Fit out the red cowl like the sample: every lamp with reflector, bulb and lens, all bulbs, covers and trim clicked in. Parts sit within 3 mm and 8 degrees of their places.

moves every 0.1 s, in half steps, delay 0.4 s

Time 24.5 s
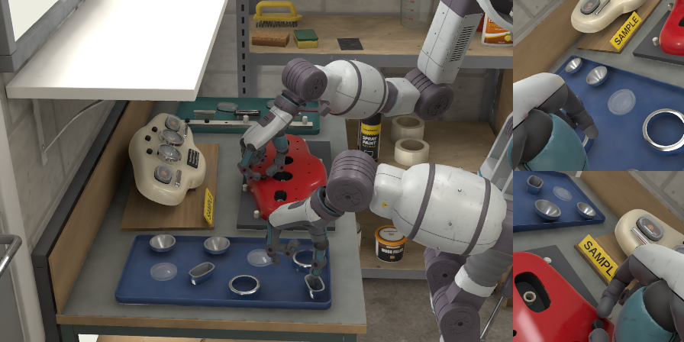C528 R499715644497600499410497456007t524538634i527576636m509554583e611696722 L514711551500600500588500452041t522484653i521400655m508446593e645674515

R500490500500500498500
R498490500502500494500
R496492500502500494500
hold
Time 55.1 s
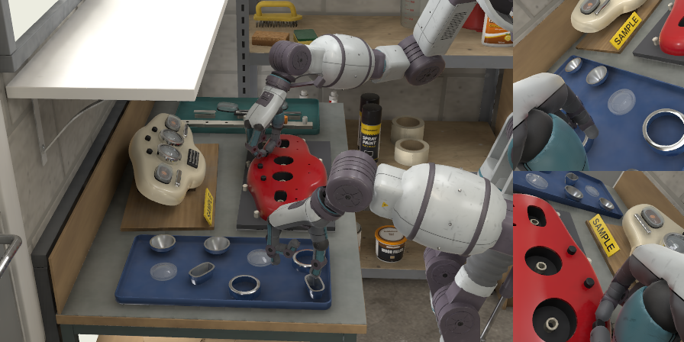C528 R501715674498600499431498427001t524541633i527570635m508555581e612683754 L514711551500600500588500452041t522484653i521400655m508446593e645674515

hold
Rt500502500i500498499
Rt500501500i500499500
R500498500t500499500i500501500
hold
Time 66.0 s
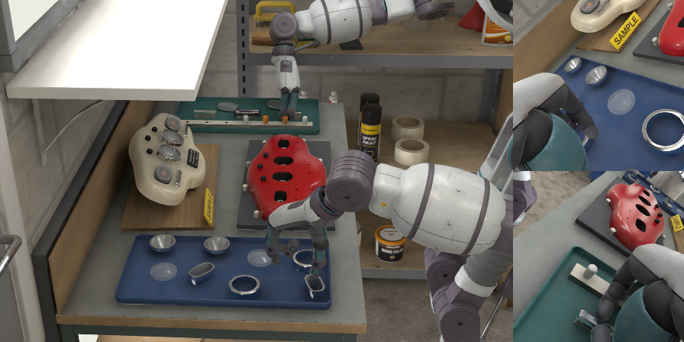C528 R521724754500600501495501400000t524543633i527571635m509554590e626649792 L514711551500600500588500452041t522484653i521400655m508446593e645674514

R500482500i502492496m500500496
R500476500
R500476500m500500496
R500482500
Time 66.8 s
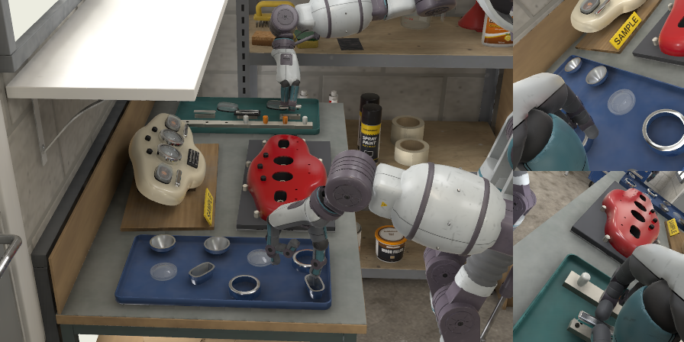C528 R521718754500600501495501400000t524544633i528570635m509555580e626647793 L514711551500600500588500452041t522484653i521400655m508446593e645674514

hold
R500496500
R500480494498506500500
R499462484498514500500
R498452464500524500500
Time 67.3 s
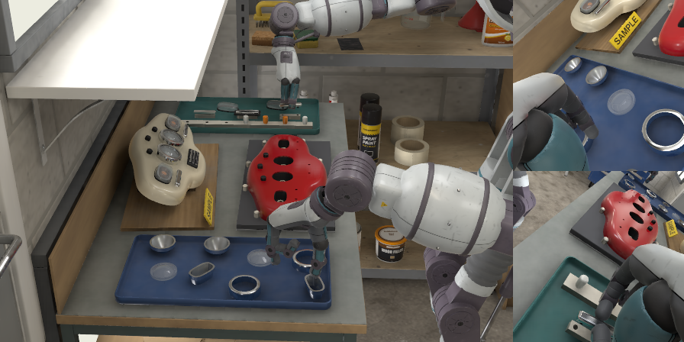C528 R521717754500600501495501400000t524544633i528570635m509556579e626646794 L514711551500600500588500452041t522484653i521400655m508446593e645674514

R500454442500530500500
R499472420498534502500
R498488406498538502500
R499500394498540502500e520540475
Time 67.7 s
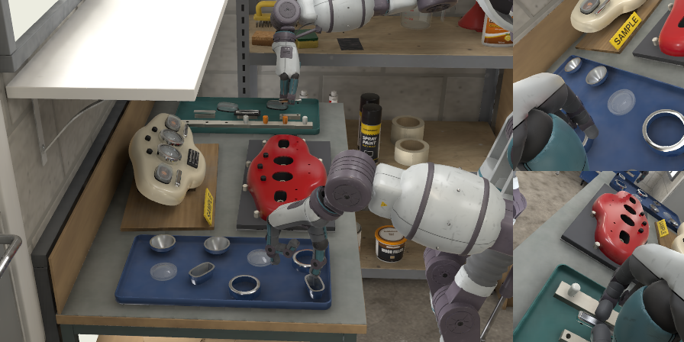C528 R521712751500600501488501401000t524544633i528570635m509556579e627645795 L514711551500600500588500452041t522484653i521400655m508446593e645674514

R499500388498540502500e516550467
R500502382498540502500e511560457
R498498382498540502500e506566446
R498502382498538502500e504578432
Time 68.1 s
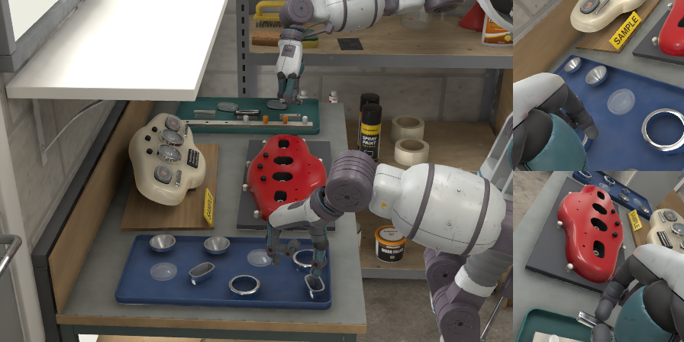C528 R520707734500600501463501407000t524544633i528570635m509556579e632645795 L514711551500600500588500452041t522484653i521400655m508446593e645674514

R500502382498538502500e503588418
R500500382498540502500e502594402
R498500382500540502500e499596388
R498500382500540502500e498594374
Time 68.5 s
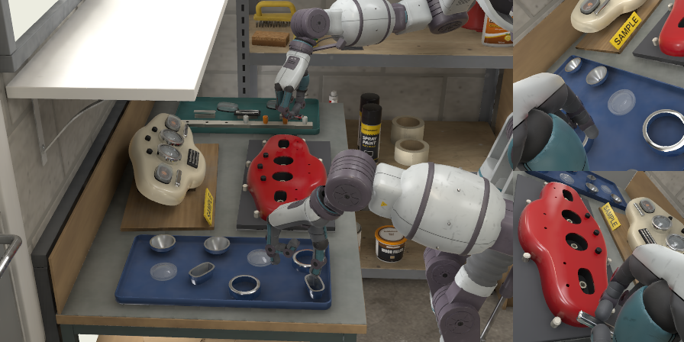C528 R520707707500600499435499424000t524544633i528570635m509556579e634661782 L514711551500600500588500452041t522484653i521400655m508446593e645673514

R498500382500540502500e497588364
R500500382500540502500e498580354
R498500382500540502500e498570346
R500502382502538502500e500560342
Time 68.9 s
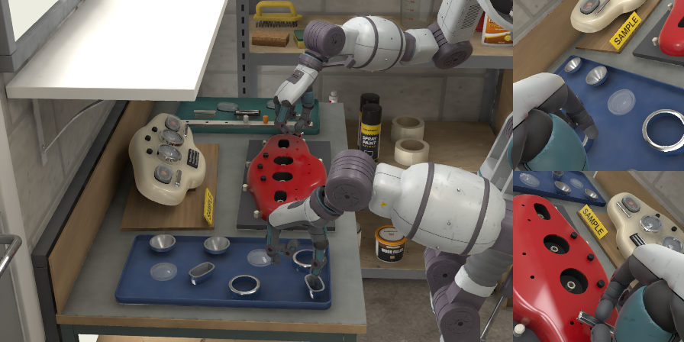C528 R520707686499600498418498442000t524544633i528570635m509556579e633676766 L514711551500600500588500452041t522484653i521400655m508446593e645673514

R500502382502538502500e496546347
R500500380500540502500e474528384
R498500382500540502500e443512424
R497504394500536502500e425504455
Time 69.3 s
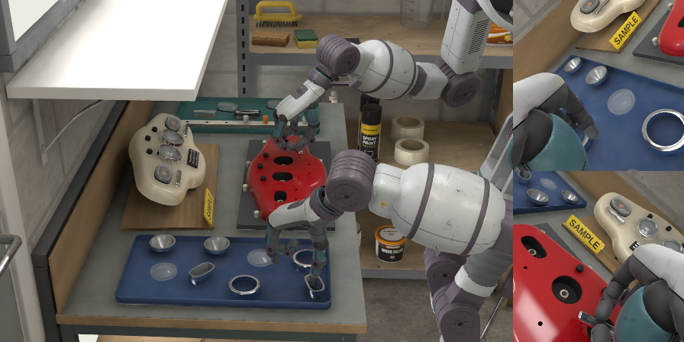C528 R519707661498600497405497469000t524544633i528570635m509556579e633693737 L514711551500600500588500452041t522484653i521400655m508446593e645674514

R498512408500532500500e424498467
R500524438500524500500e456500475
R500530468500514500500
R503526490
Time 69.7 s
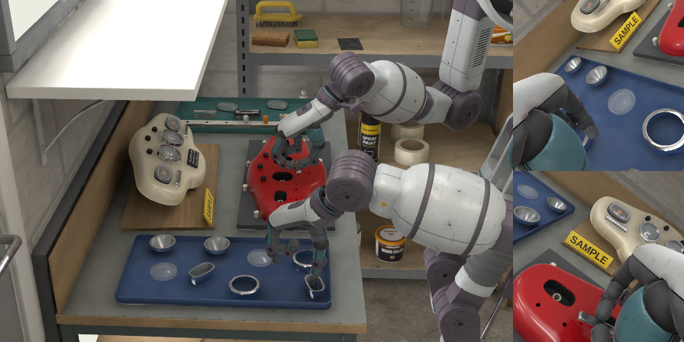C528 R519707637496600498400496497000t524544633i528570635m509556579e627699712 L514711551500600500588500452041t522484653i521400655m508446593e645674514

hold
hold
R500500500500500500500
Rt503508497
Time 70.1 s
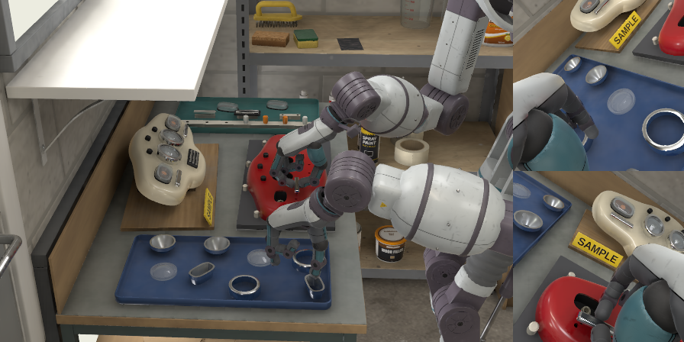C528 R519712626496600499401496512000t524544633i528570635m509556579e618700706 L514711551501600500588499452041t522484653i521400655m508446593e645674514

hold
R500500500498500500500
R500504500492496501500
R500508502488494503500e501494544
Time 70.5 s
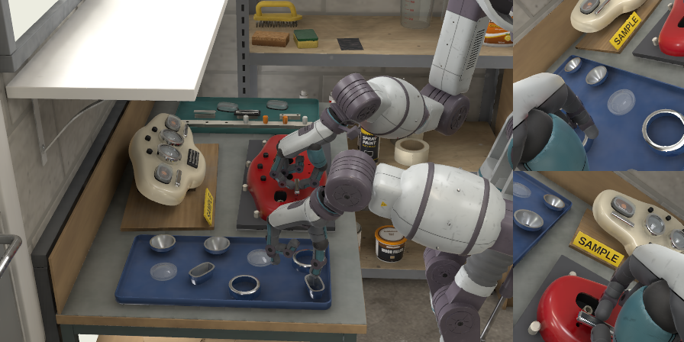C528 R519712626495600499401496512000t524544633i528571635m509556579e618700705 L514711551500600500588500452041t522484653i521400655m508446593e645674514

R500508502490496503500e489492549
Re482492537
R500506500498500500500
R500506498
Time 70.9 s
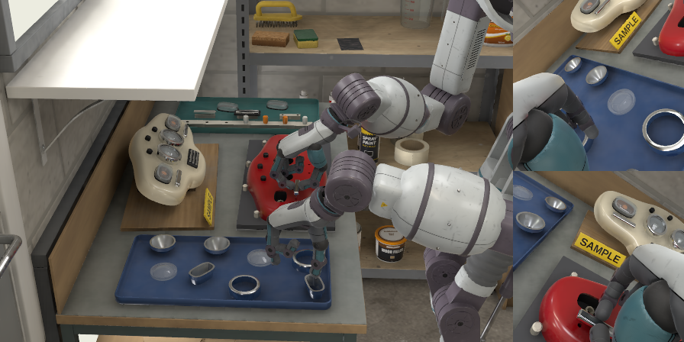C528 R519713625495600495401495511000t525544633i528571635m509556579e619700706 L514711551500600500588500452041t522484653i521400655m508446593e645674514

R502510498
R500510500
hold
hold
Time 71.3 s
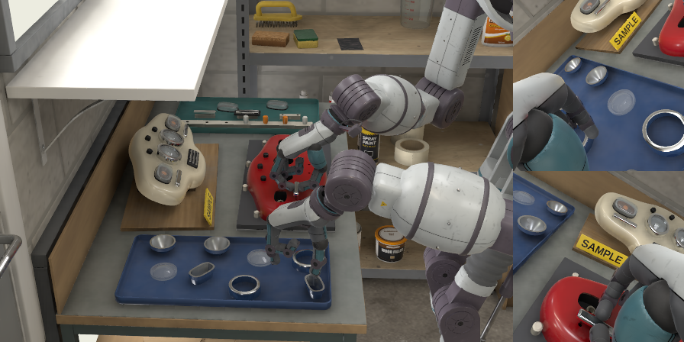C528 R519714626494599492401495510000t526544633i528571635m509556579e617698714 L514711551500600500588500452041t522484653i521400655m508446593e645673514

hold
R500502500508500499500
R500502500514502497500
R498500498512502497500
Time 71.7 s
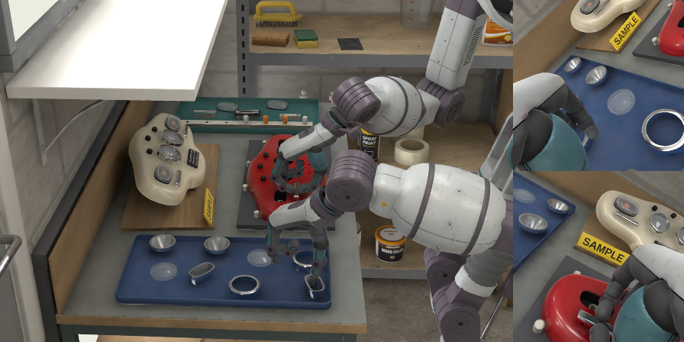C528 R519715626494599492401495510000t526544633i528571635m509556579e617698714 L514711551500600500588500452041t522484653i521400655m508446593e645673514

R500500498
hold
R502500502
hold
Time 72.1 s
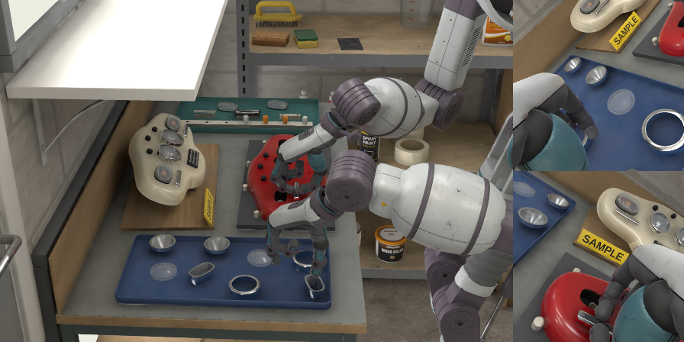C528 R519715626495600498401495510000t526544633i528571635m509556579e616698712 L514711551500600500588500452041t522484653i521400655m508446593e645674514

R500500502
hold
R498500502
R498500500
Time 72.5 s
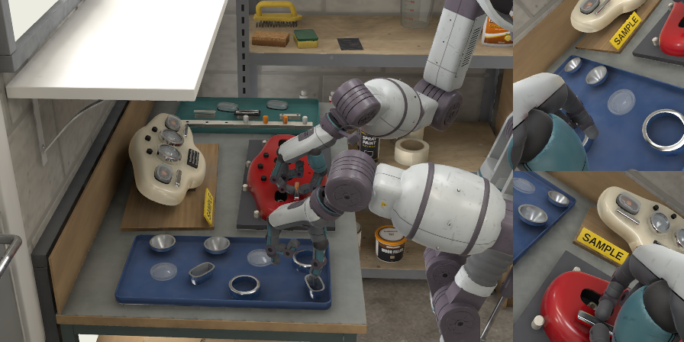C528 R519715626496600499401496510000t526544633i528571635m509556579e615698711 L514711551500600500588500452041t522484653i521400655m508446593e645674514

R498500498
hold
R502500498
hold
R504502500
R502502502
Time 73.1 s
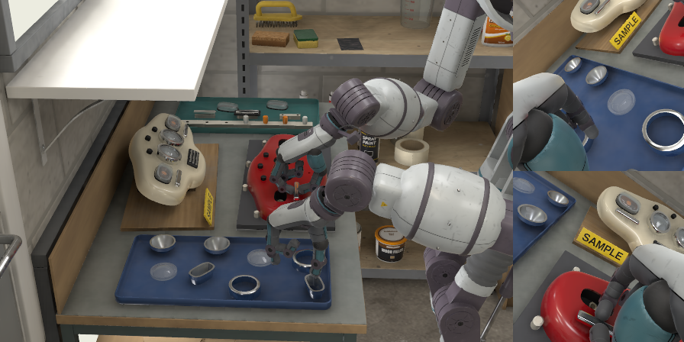C528 R519715626496600499401496510000t526544633i528571635m509556579e615698711 L514711551500600500588500452041t522484653i521400655m508446593e645673514

R500502504
hold
hold
hold
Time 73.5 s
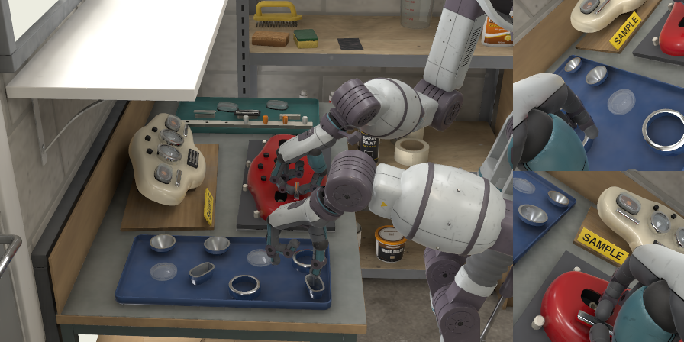C528 R519715626495600499401496510000t526544633i528571635m509556579e615698711 L514711551500600500588500452041t522484653i521400655m508446593e645673514

Rt500504499i500496498
Rt500499500i500499500
Ri500501500
hold
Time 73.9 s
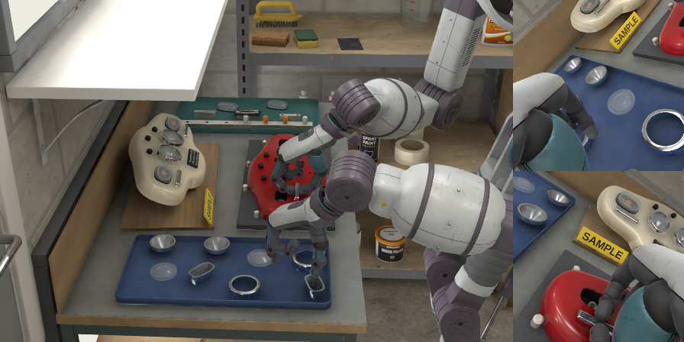C528 R519716626496600499401496510000t526544633i528571635m509556579e615698711 L514711551500600500588500452041t522484653i521400655m508446593e645674514

Rt500499500i500501500
Ri500501500
Rt501496500i500504500
Rt501497500i500503500
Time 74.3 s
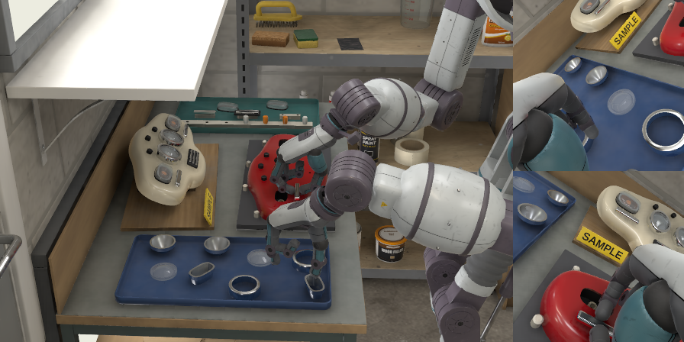C528 R519716626496600499401496510001t525542634i528572636m509556579e615698711 L514711551500600500588500452041t522484653i521400655m508446593e645674514

Rt500499500i500503500m500499503
Rt499501500i499501500m500499508
Rm500498509
R500498500t499501500m500499509
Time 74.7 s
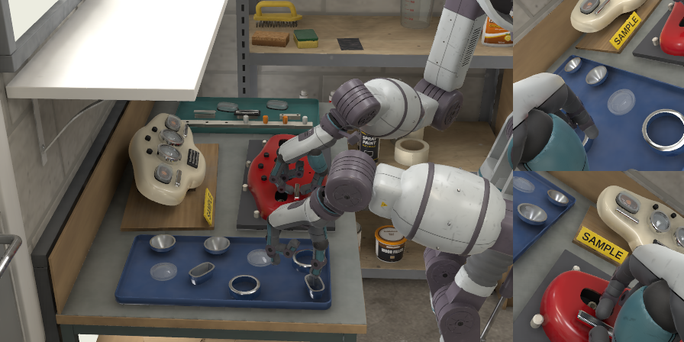C528 R519716626496600499401496511005t526540634i528574636m509556579e615698711 L514711551500600500588500452041t522484653i521400655m508446593e645674514

R500494500m500500506
R500490500m500501504
R500488502500500498500e488500499
R498488504502500494500e480498495
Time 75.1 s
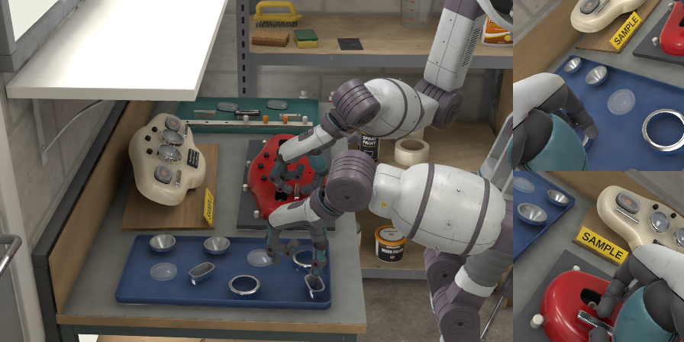C528 R519716626496600499401496511004t525540634i527576636m509554587e615698711 L514711551500600500588500452041t522484653i521400655m508446593e645674514

R498492506505500492500
hold
hold
hold
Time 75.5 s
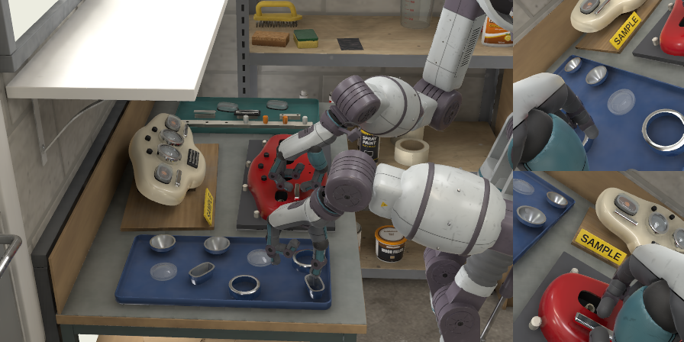C528 R519714626496600499401497510004t525541634i527576636m509554592e614698711 L514711551500600500588500452041t522484653i521400655m508446593e645674514

hold
hold
Rt500502500i500498500
Rt499505500i500495500
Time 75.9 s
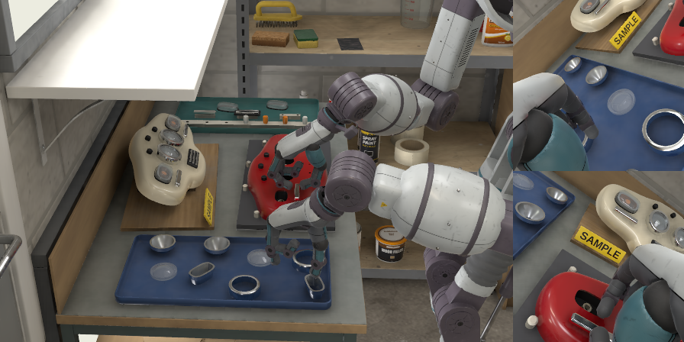C528 R519713627499600501401499510004t525541634i527576636m509554592e612698710 L514711551500600500588500452041t522484653i521400655m508446593e645674514

Ri500494500
Rt500504500i501494500
Rt500503500i501494500
Rt500504500
Rt500504500
R498502500t500504500
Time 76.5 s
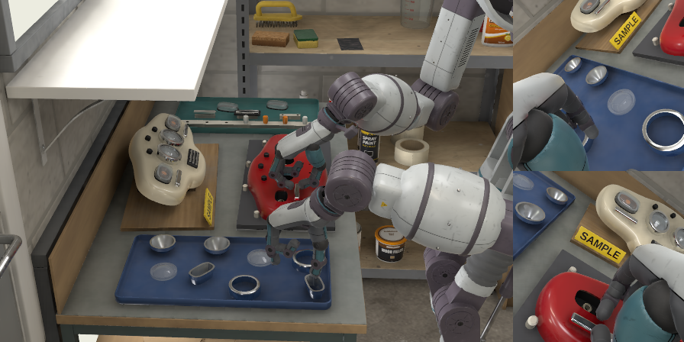C528 R519713627499600501401499510000t524544634i527572636m509554592e612698710 L514711551500600500588500452041t522484653i521400655m508446593e645674514

R498508500t501504497i501494497m500500499
R498518500500500498500t501506496i501492496m500499496
R500526500t500502498i500497498
R502532500t500501499i500499500m500500496
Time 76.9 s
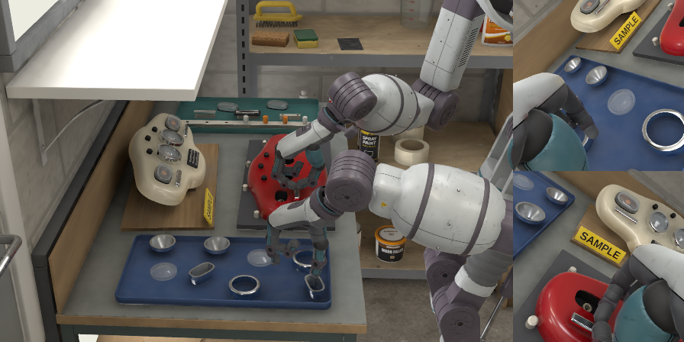C528 R519713627499600501401499510000t524548634i528566636m509554592e612698710 L514711551500600500588500452041t522484653i521400655m508446593e645674514

R504540500t501508497i501493497m500500496
R504544500t503515493i503486493m500500496
R504548500502500498500t503519491i503483491m500500496
Rm500500496
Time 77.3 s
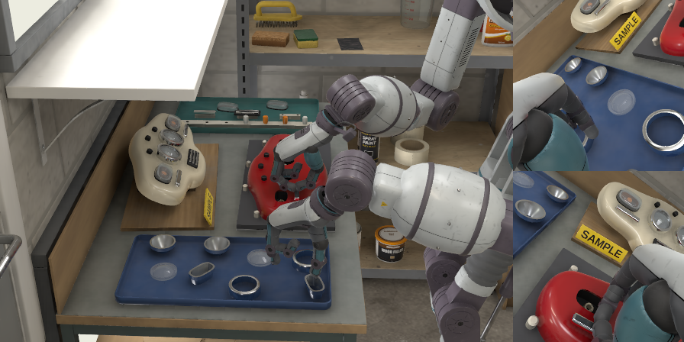C528 R518715627500600501401500510000t524549632i528564634m509554589e612698710 L514711551500600500588500452041t522484653i521400655m508446593e645673514

Ri503483492m500500496
Rm500501497
Rm500501498
R502544500m500501499
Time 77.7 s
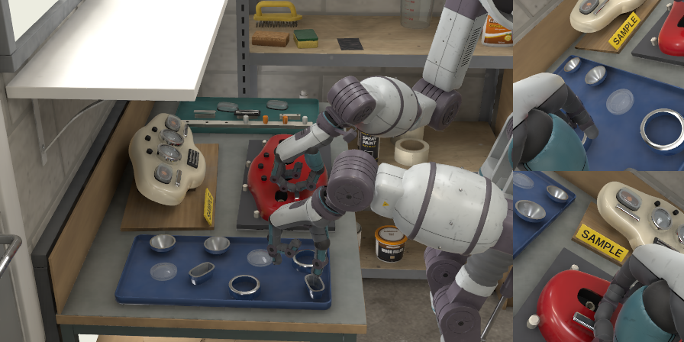C528 R518715627499600499401499511000t524549630i528564632m509554584e613698710 L515711551500600500588500452041t522484653i521400655m508446593e645673515

R502534500t502512496i501490496m500500502
R502520500t501500500i499502501m500500507e500500506
R500508500t500492503i497511504m500502509e496498504
R500496500t500489504i496513504m500500508e494498502
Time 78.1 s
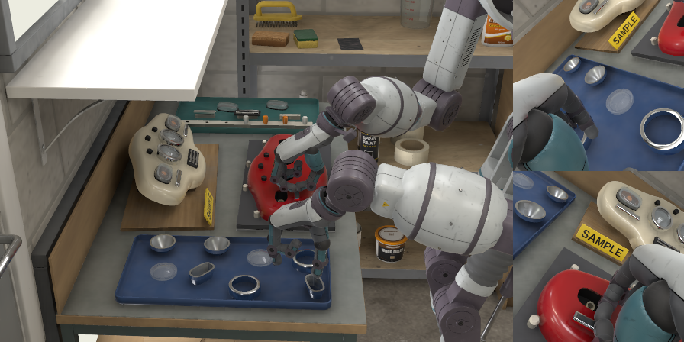C528 R518715627499600499401499511000t524550630i529564632m509555580e614698710 L515711551500600500588500452041t522484653i521400655m508446593e645674514

R502488500t501488504i498511504m500500506
R504484500t500491503i498505501m500499504
R502488500t500497501i499501500
Rt500502500
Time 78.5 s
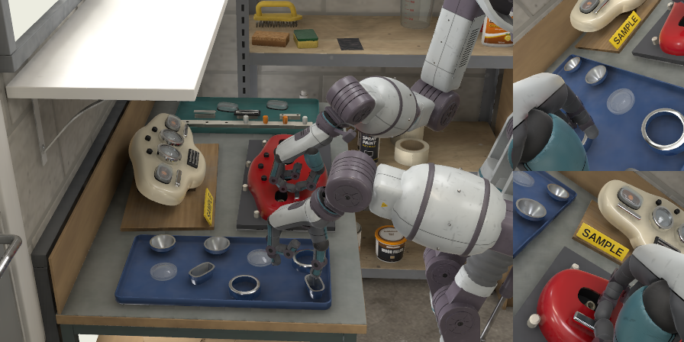C528 R518715627500600500401500511000t524547630i529569633m509556588e613699710 L514711551500600500588500452041t522484653i521400655m508446593e645674514

hold
hold
R495488514500504500500t500500499i500501500
R490476531500510500500t500499500
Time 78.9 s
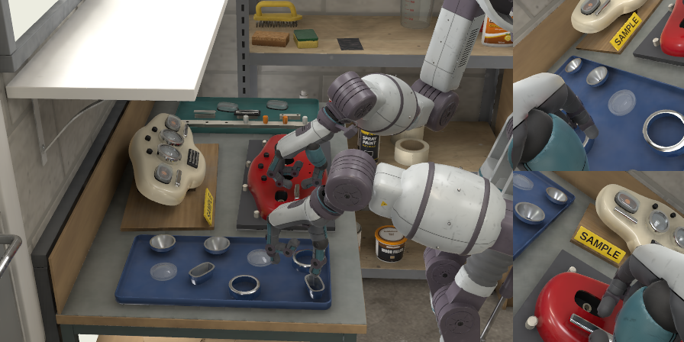C528 R519713627500600501401500511008t524537634i526577635m509555593e612698710 L514711551500600500588500452041t522484653i521400655m508446593e645674514

R478480557500520500500
R469492576500528500500e501498516
R462500592500532500500e501496522
R457502601502534500500e500496524
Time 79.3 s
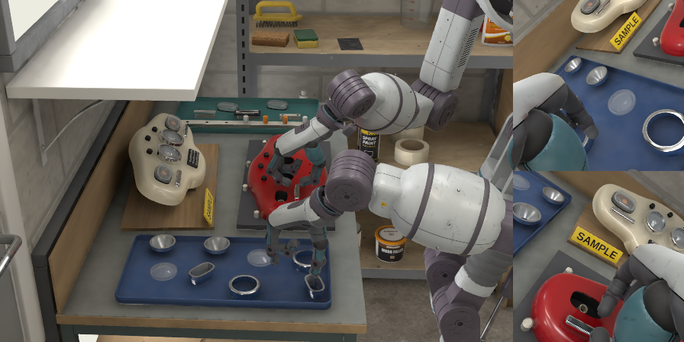C528 R518711629499600501401499513006t524540633i526577635m509555593e612698710 L514711551500600500588500452041t522484653i521400655m508446593e645674514

R457502607502534500500e499496522
R455502605502534500500e497496522
R455502605502532500500e493494520
R455500605502534500500e489494517
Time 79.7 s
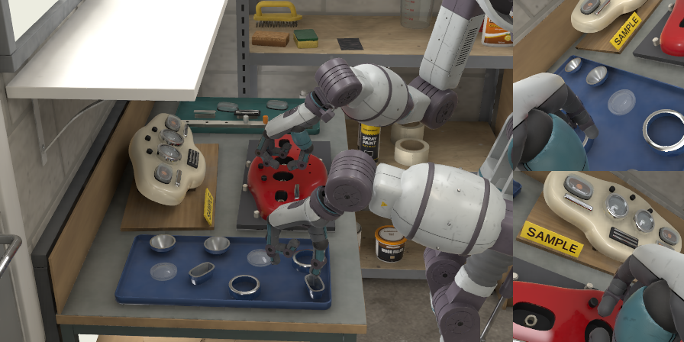C528 R510709648500600500406500535007t524539633i526578635m509555593e612698714 L514711551500600500588500452041t522484653i521400655m508446593e645674514

R455502605502534500500e487494515
R455502605502534500500e483494515
R455500605502534500500e479494515
R457502605502532500500e477494513
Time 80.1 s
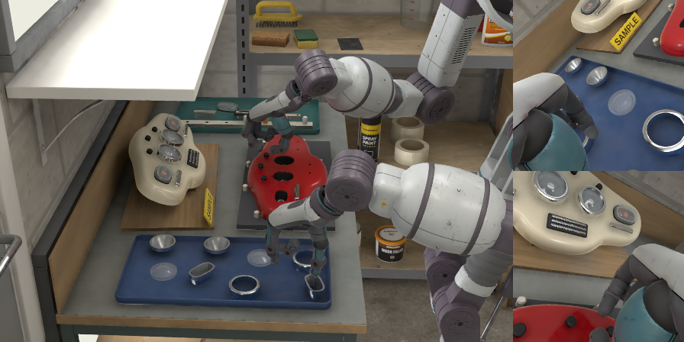C528 R502709668500600500416500554007t524539633i526578635m509555593e611697717 L514711551500600500588500452041t522484653i521400655m508446593e645674514

R455500603502532502500e473492512
R455500603502534502500e469490512
R455500605502534500500e465488510
R455502605502534500500e461486509
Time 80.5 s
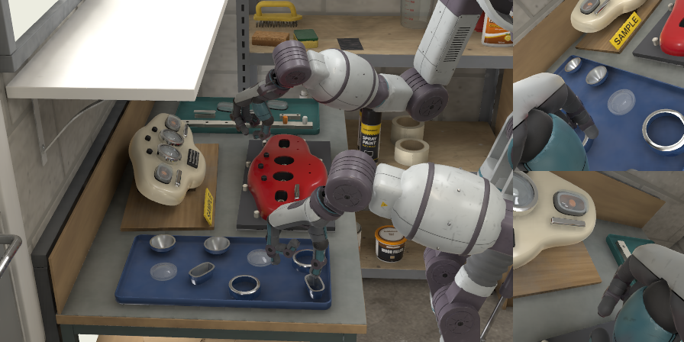C528 R491709693500600500434500575007t524539633i526578635m509555593e606695721 L514711551500600500588500452041t522484653i521400655m508446593e645674514

R455500605502532500500e459484511
R455500603502532500500e455484511
R455498605502534502500e451480511
R455500603502534502500e449478511
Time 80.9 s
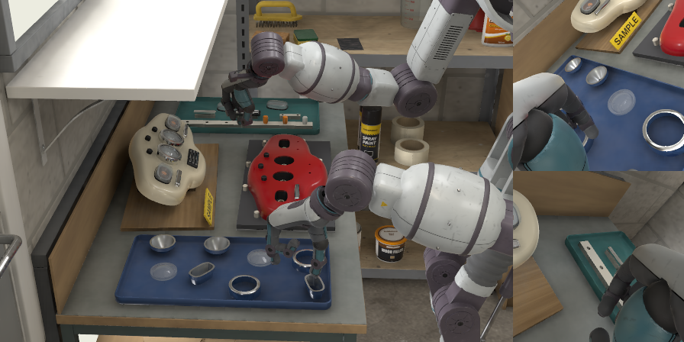C528 R483709712500600500451500587007t524539633i526578635m509555593e601693723 L514711551500600500588500452041t522484653i521400655m508446593e645674514

R457500599502534500500e447474511
R460506594502534500500e445474508
R465520582502532500500
R470540566502526500500
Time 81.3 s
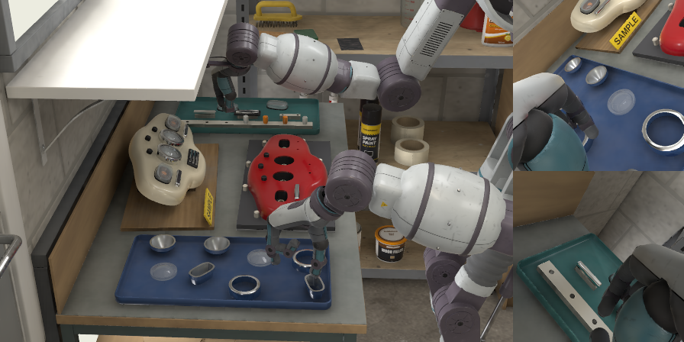C528 R474709734500600500474500596007t524539633i526578635m509555593e591690725 L514711551500600500588500452041t522484653i521400655m508446593e645674514

R479546543502520502500
R487542521502514502500
R494526506502508500500
hold
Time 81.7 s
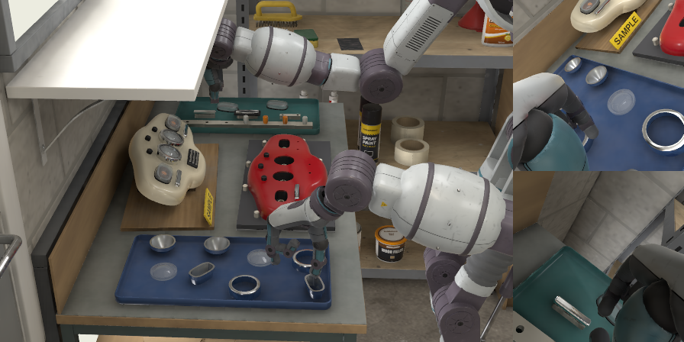C528 R466711753501600500497500600007t524539633i526578635m509555593e580684726 L514711551500600500588500452041t522484653i521400655m508446593e645674514

hold
hold
R492512503
R484522507500498502500
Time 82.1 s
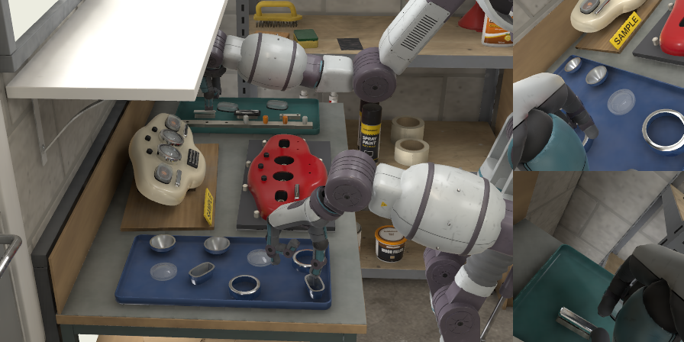C528 R463718757501600501506499600007t524539633i526578635m509555593e575683724 L514711551500600500588500452041t522484653i521400655m508446593e645674514

R484528505
R492524501
R498516500
hold
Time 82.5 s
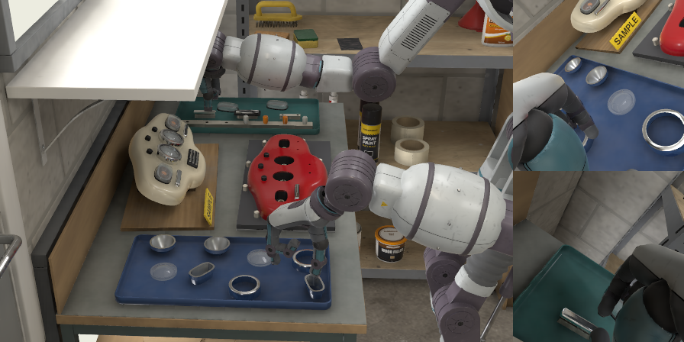C528 R462720758501600501506499600007t524539633i526578635m509555593e575683724 L514711551500600500588500452041t522484653i521400655m508446593e645674514

hold
hold
Rt500502500i500499500
Rt500505500i501495500
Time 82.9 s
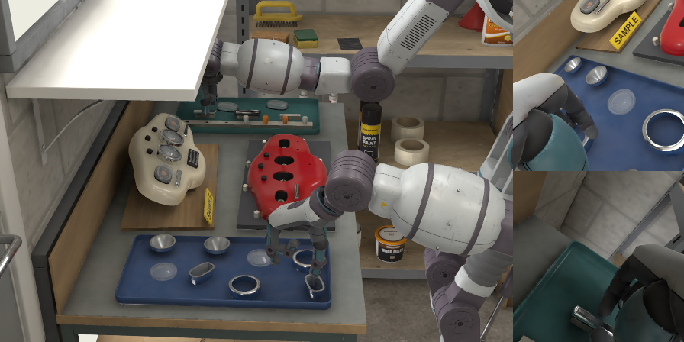C528 R461724758500600501505499600007t524539633i526578635m509555593e574682724 L514711551500600500588500452041t522484653i521400655m508446593e645674514

hold
Rt500504500i500495500
Rt500503500i500495500
Rt500500499i500499499
Rt501503497i501497497m500500497
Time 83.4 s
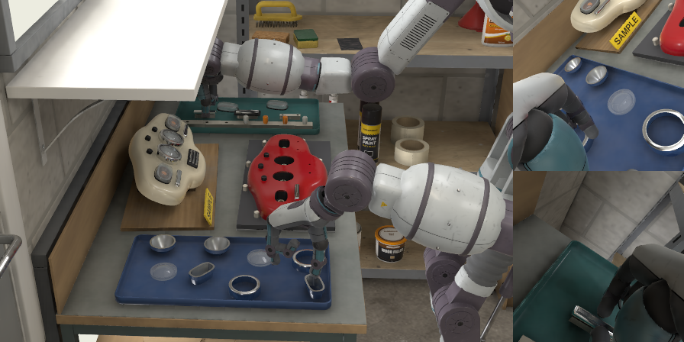C528 R461724758500600501505499600002t524542633i527575635m509555593e575682724 L514711551500600500588500452041t522484653i521400655m508446593e645674514

Rt501506496i501494496m500499496
hold
R500496500t500507497i501493497m500500496
R500490500m500500496
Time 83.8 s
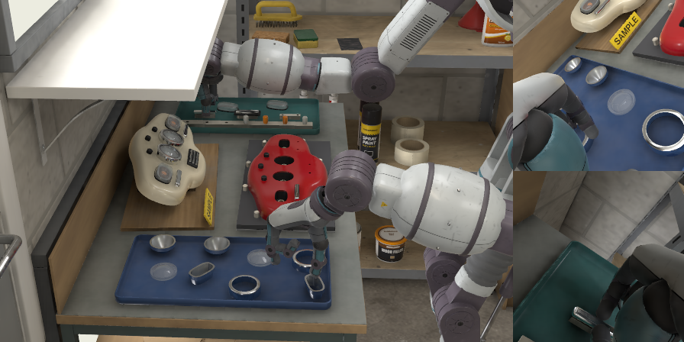C528 R461724758500600501505499600000t524543633i527572635m509555593e575682724 L514711551500600500588500452041t522484653i521400655m508446593e645674514

R500484500m500500496
R500480500m500500496
R500478500
R500478500t501508497i501492497m500500496
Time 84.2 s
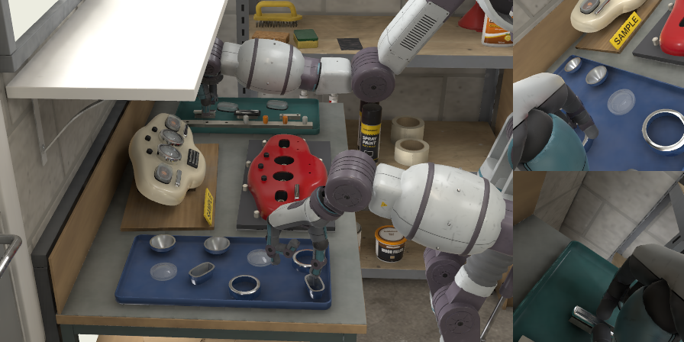C528 R461724758500600501505499600000t524544632i527572635m509554587e575682724 L514711551500600500588500452041t522484653i521400655m508446593e645674514

R500482500
R500486500m500501497
hold
hold
